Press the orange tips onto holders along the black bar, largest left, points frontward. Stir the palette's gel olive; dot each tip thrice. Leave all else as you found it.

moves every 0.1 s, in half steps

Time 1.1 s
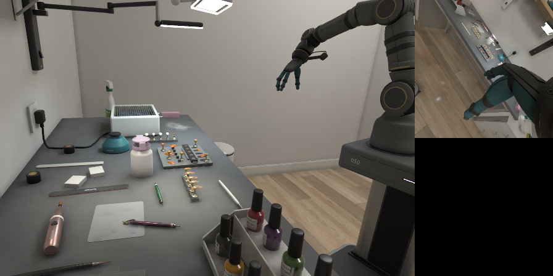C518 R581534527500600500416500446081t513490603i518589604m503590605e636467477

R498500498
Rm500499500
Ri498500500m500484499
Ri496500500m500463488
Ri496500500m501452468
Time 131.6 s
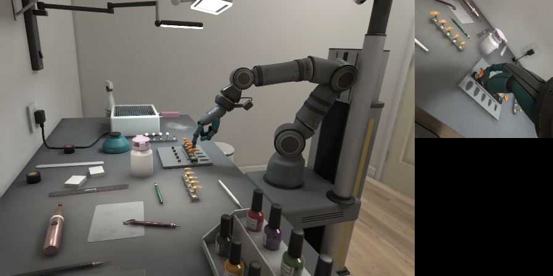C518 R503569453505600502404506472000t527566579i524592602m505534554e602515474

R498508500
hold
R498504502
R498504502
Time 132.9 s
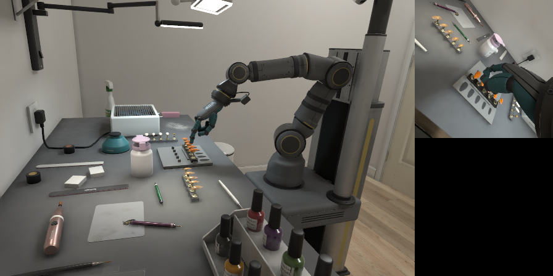C518 R500565456505600501408505460000t527566579i524592602m505534554e599514477

R420466565497422506500
R418468568497422506500
R427474561497432506500
R451484541498454504500
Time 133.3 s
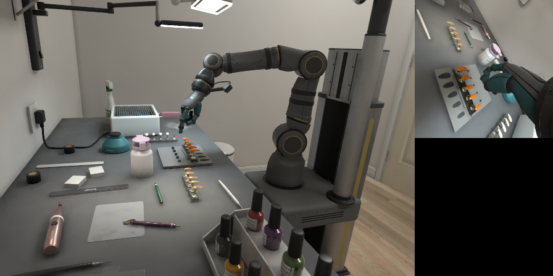C518 R487560466501600500432501427000t527566579i524593602m505534554e582509484

R474492522498476504500
hold
R498498502
hold
hold
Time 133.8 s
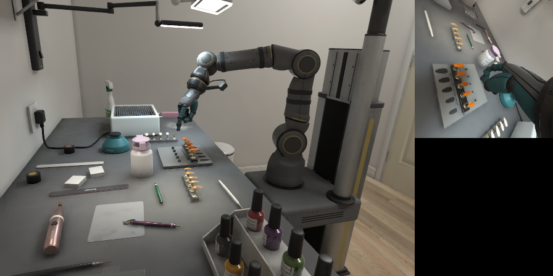C518 R485559468500600500437500422000t527566579i524593601m505534554e577508485

hold
hold
R500500498
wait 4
Rt500498502
Rt499487513i497499501m500500501
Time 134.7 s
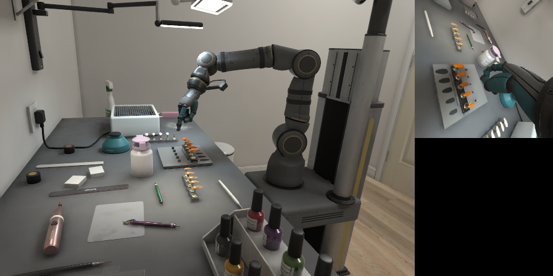C518 R485559467500600500437500422000t527565579i524593601m505534554e578508485

Rt495460526i493498502m500501504
Rt490437524i492497502m501500505
Rt489441514i493497502m501502507
Rt489456501i495497501
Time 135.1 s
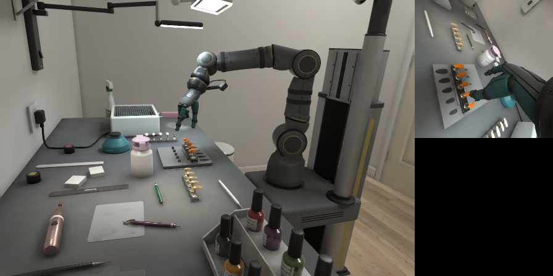C518 R485559467500600500437500422037t520513607i516590603m505534559e578508485

Rt493476496
Ri498499500
Rm500501501
hold
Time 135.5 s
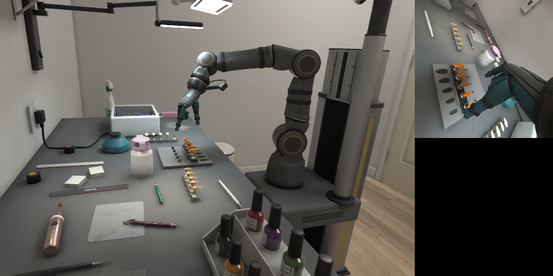C518 R485559467500600500437500422060t513490603i513588604m506536562e578508485

B501505500
B502514500
B504526500
B505537500
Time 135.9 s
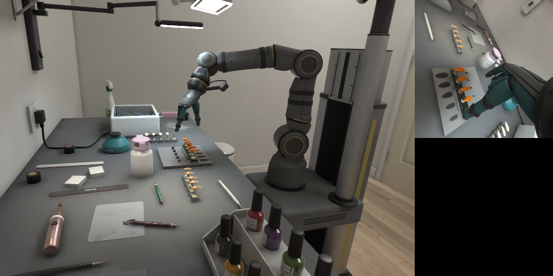C518 R486559463500600500437499422061t513490603i513589604m506537563e578508480

B507547501
B508556501
B510563501
B510568500
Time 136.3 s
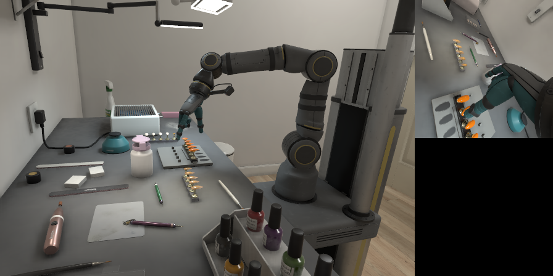C518 R489559441500600500437500422061t513490603i513589604m506537563e581508459

B511571500
B511572500
B511571501
B510568501
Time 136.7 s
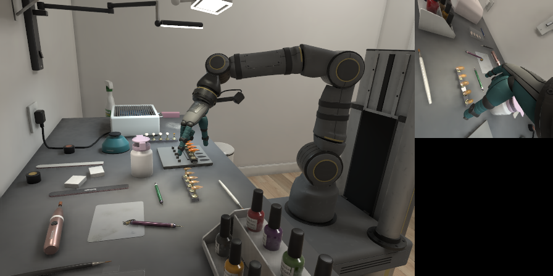C518 R493559412500600500437500422061t513490603i513589604m506537563e585508430

B509563501
B508557500
B507549500
B506539500
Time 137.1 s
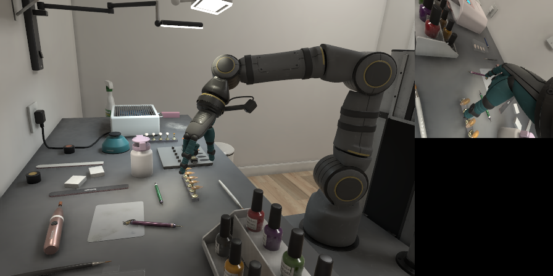C518 R496559389500600500437500422061t513490603i513589604m506537563e588508407

B504528500
B503516500
hold
hold
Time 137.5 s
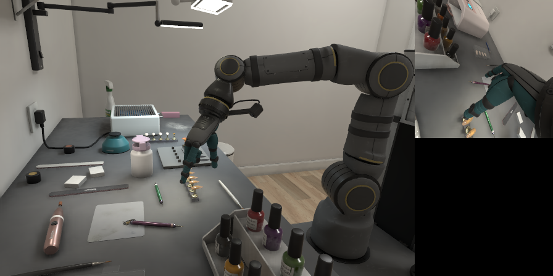C518 R497559381500600500437500422061t513490603i513589604m506537563e589508399

hold
hold
hold
R483508489500488500500t500504501i500497501
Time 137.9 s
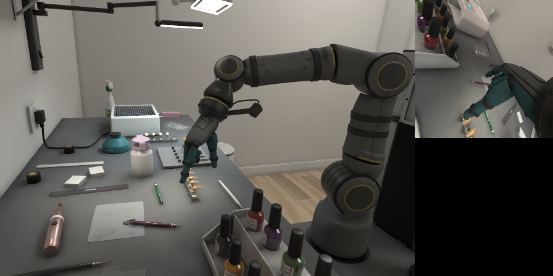C518 R497559381500600500437500422061t513490603i513589604m506537563e589508399

R464518477500474500500t500509500i500489498
R436532458500452500500t500513495i500483490
R414542441500434500500t500514489i500485487
R397550431500424500500t500512487i500490489
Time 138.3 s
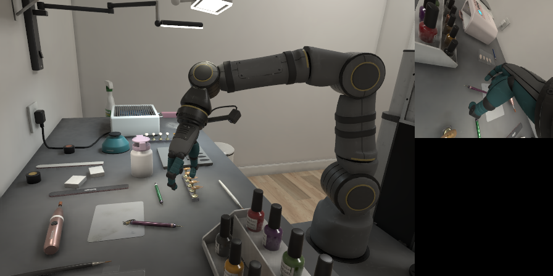C518 R487564374500600500460500408036t513505598i513570594m506537563e576509399

R395552429500420500500t500511490i501490495
R410546440498432500500t500511495i501490499
R434536454498448500500t500510498i501489500
R461522473498470502500t501510500i500495500
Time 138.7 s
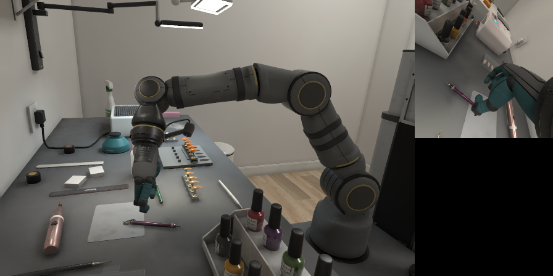C518 R473571365501600500497500400018t513517591i514559592m506537563e550519397

R481510488t501505500i500499499
Rt500499500i500498499m500500499
Rt499495500i500498500m499500500
Rt500501500
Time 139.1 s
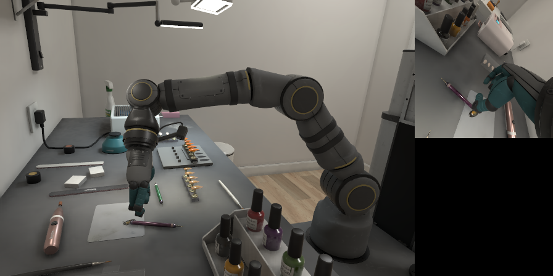C518 R472572364500600500500500400016t514519591i514557591m505537562e546522397

hold
hold
Rt500500499i500498499m501500500
Rt500502499i500496499m501500498
Rt500500499i500499500m501500500
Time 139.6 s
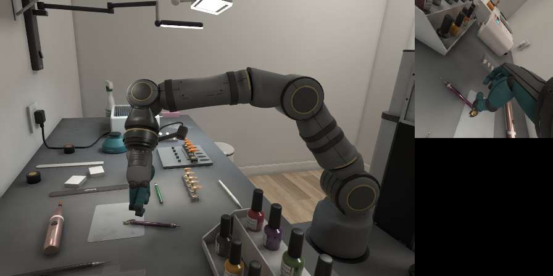C518 R472572364500600500500500400013t514521590i515555591m505537562e546521397

Rt500503499i500498499m500500499
Rt501501501i500502501m500500501
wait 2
R505516510500502500500
R512534519500504500500
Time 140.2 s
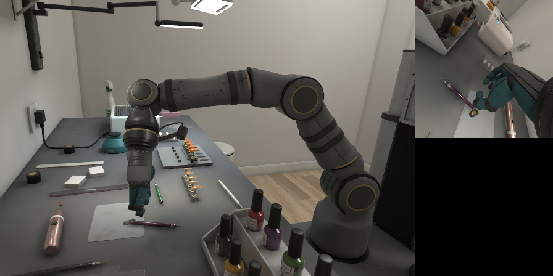C518 R472572364500600500500500400011t515523591i515556592m506537562e547521397

R517552529500506498500
R519556530500508498500
R514550523
R509536513
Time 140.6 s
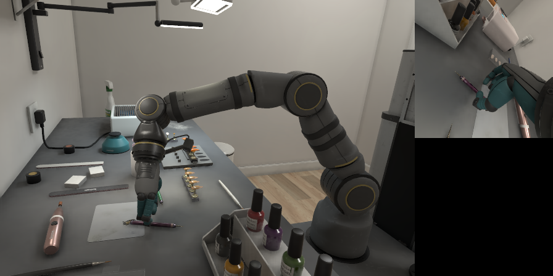C518 R474581368500600500496500400011t515523591i515556592m506537562e549520399

R502524504
R500518500
R500512500
R500508500
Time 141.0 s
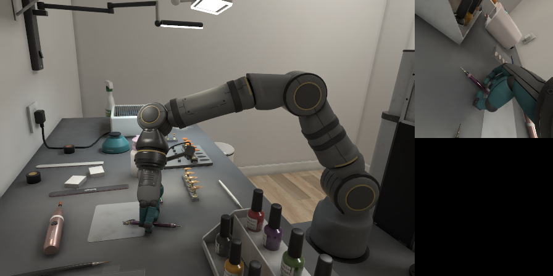C518 R475584369500600500496500400011t515523591i515556592m506537562e549520399

R500504500
hold
hold
Rt500505500i500495500
hold
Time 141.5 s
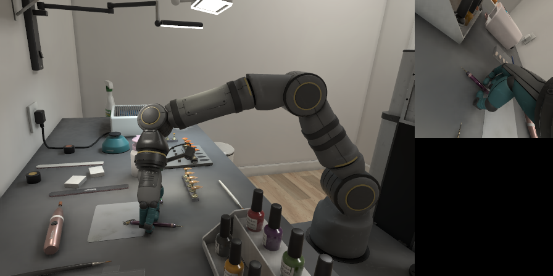C518 R475585369500600500496500400008t515525591i515554591m506537562e549520399

hold
Ri501495500
R500502500
Rt500501500i501495501
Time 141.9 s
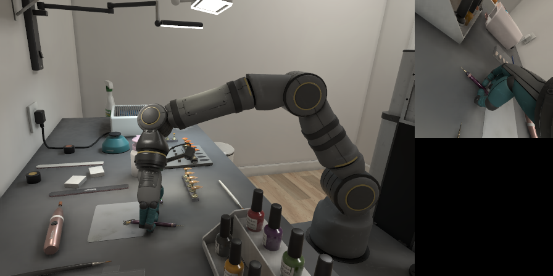C518 R475585369500600500496500400002t515528591i516548591m506537562e549520399

Rt500502500i500496501
Rt500503500i500496500
Rt500500499i500499499
Rt500502498i500498498m500500498
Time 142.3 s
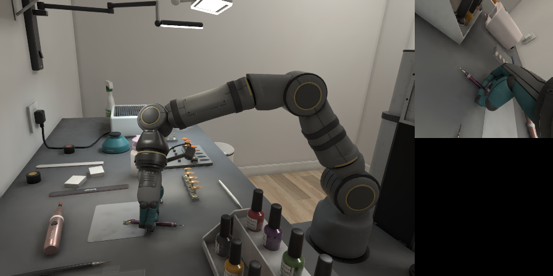C518 R475585369500600500496500400000t515528591i516546591m506537562e549520399

Rm500500497
Rt500504499i500496499
Rm500500497
Rm500500497
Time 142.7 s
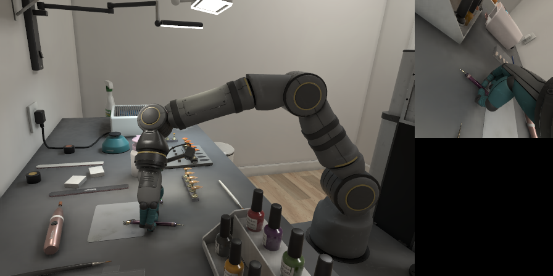C518 R475585369500600500496500400000t515529590i516545591m506537559e549520399

Ri501497499
Rm500500497
hold
R500500500
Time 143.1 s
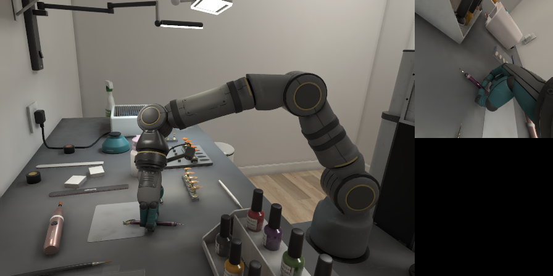C518 R475585369500600500496500400000t515529590i516545591m506537555e549520399

R500496500
R500490500t501504498m500501499
R498482500500500502500
R494466503503504506500
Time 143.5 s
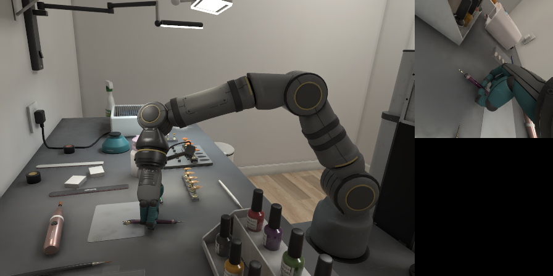C518 R475583369500600500496500400000t515529590i516545592m506538555e549520399

R488452505505508514500
R475450510510518527500
R461460516514528541500
R452470520517536553500
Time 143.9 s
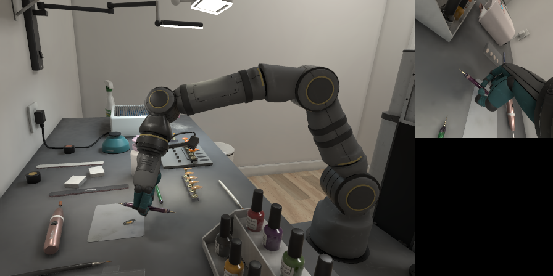C518 R470576370485599506485504401000t515529590i516545592m506538554e554517398

R448474521519540558500
R446474521520540560500
R446476521519540558500
R445478519519540558500
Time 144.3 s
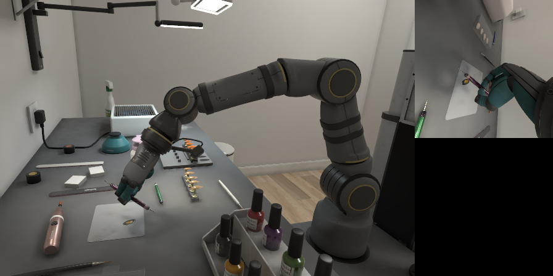C518 R460572374458588523462505408000t515529590i516545592m506538554e563512397

R447480519519538555500
R457488514516530547500
R467498511511522535500
R480506506506512522500
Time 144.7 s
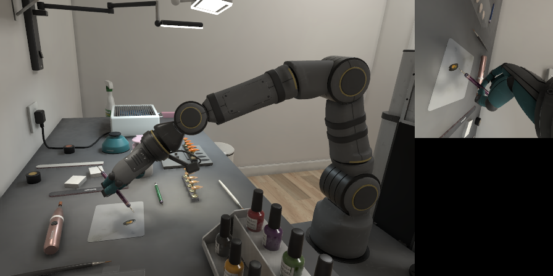C518 R453570377443573538446501416000t515529590i516545592m506538554e566511395

Ri500496498
hold
hold
hold
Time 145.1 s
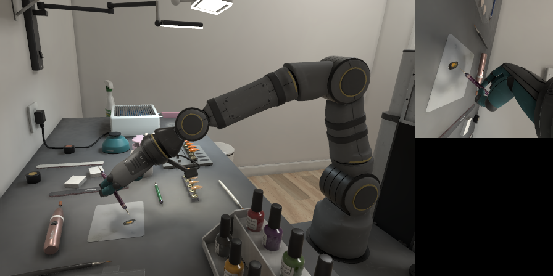C518 R452570377441571539445500417000t515529590i516545591m506538554e566511395

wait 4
R500506498
R499514494
R499518494
R498518496
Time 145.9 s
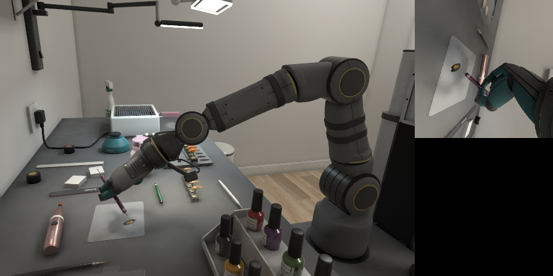C518 R452572376441571539445500417000t515529590i516545591m506538554e566512395

R498514500
R498512500
R494508497
R489504493
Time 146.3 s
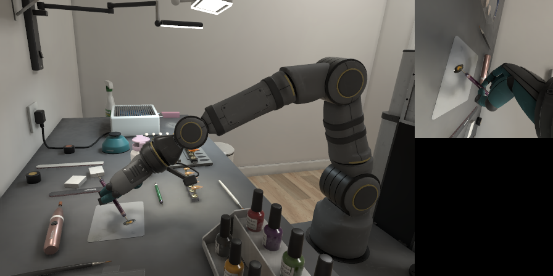C518 R452574376441571539445500417000t515529590i516545591m506538554e565512394

R493502491
R501500492
R514500501
R521498514
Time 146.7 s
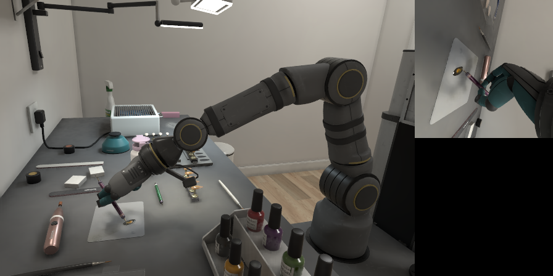C518 R452574375441571539445500417000t515529590i516545591m506538554e564512394

R518498520
R506500522
R491500511
R480502500
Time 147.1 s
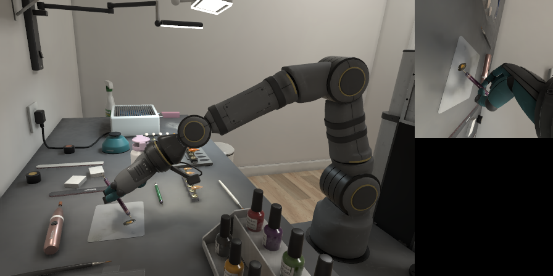C518 R453574378441571539445500417000t515529590i516545591m506538554e566511396

R477500488
R480500480
R494500480
R507498487
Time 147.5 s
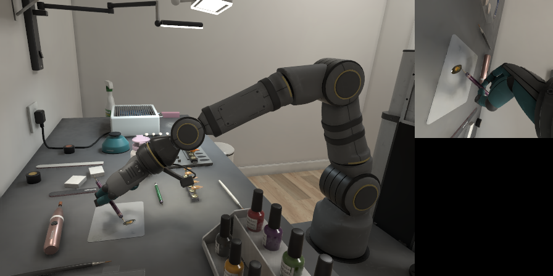C518 R451574375441571539445500417000t515529590i516545591m506538554e563512394

R518500502
R523500514
R516498521
R506500522
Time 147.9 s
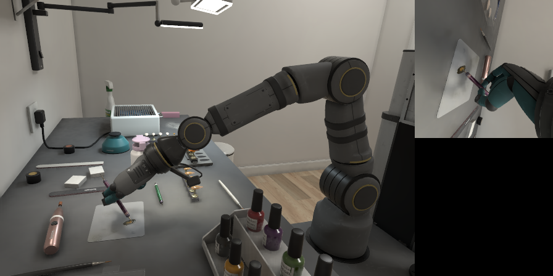C518 R454574377441571539445500417000t515529590i516545591m506538554e566511395

R491498513
R482500500
R477500488
R480500480
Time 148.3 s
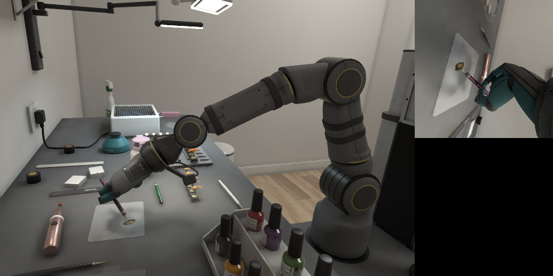C518 R451574377441571539445500417000t515529590i516545591m506538554e564512395

R492500481
R507500487
R518500502
R523500514
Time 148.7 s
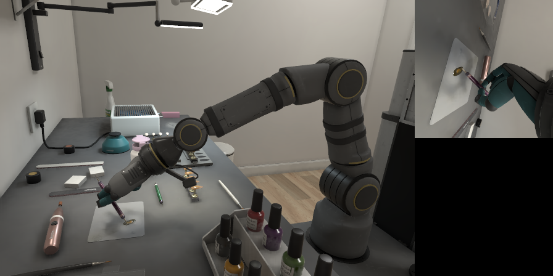C518 R452574375441571539445500417000t515529590i516545591m506538554e564512394

R518498520
R508500521
R491500513
R480500500
